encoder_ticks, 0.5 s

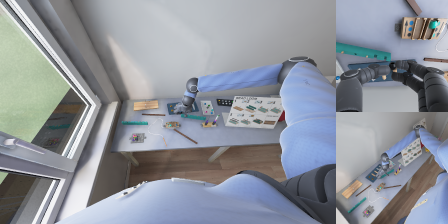R joints 82 42 -108 116 -62 -34 73, 701 -176 88, 34 3 -94, 7 100 5, 6, tips 0 -15 159, 15 16 160, -15 9 158. Torso joints 720. Camera 131 -13 846, 61 -5 -79, -9 -100 0
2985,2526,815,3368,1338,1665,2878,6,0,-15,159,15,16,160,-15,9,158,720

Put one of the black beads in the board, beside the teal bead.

2974,2412,829,3371,1256,1750,3009,0,0,-11,156,15,9,157,-15,10,158,719
